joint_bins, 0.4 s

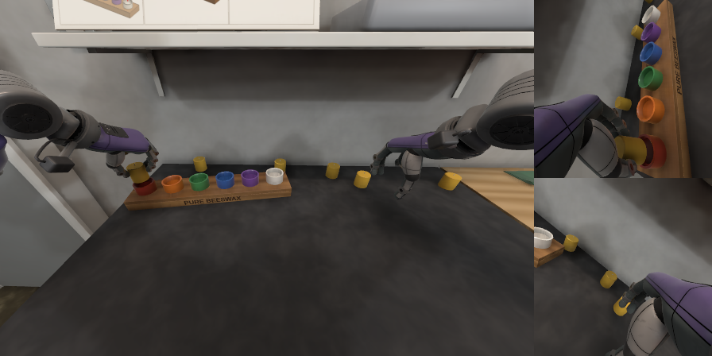R joints 139 73 -88 118 -109 69 -135, 552 -275 96, 8 0 -100, 99 8 8, 65, tips 15 6 124, 24 87 125, 6 86 125, -10 41 66. L joints 111 69 -56 108 69 -70 -12, 597 323 98, 30 36 -88, -76 65 1, 31, tips 14 -24 124, 23 -69 125, 6 -70 125, -10 -43 55. Torso joints 236. Base. Head 0 35. Camera 224 0 334, 82 0 -57, 0 -100 0

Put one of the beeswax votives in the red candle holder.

128 128 128 128 128 128 128 173 128 128 128 128 128 128 128 128 128 128 128 128 125 129 127 130 125 131 130 44 128 128 128 128 128 128 128 128 128 128 128 128 128 128 128 128 128 128
